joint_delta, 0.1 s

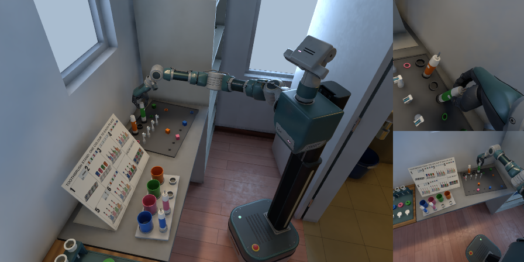R joints 63 59 -43 47 70 -61 -11, 637 -580 131, 0 -1 -100, 99 -16 0, 18, tips 15 29 124, 24 62 126, 6 61 125, -10 42 56, -22 41 51. Torso joints 715. Base. Camera 749 643 1002, -26 -70 -66, -94 33 2

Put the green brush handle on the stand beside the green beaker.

R546513480525500458517485t503524492i498486495m500490496r500500500l501500501 B500500500
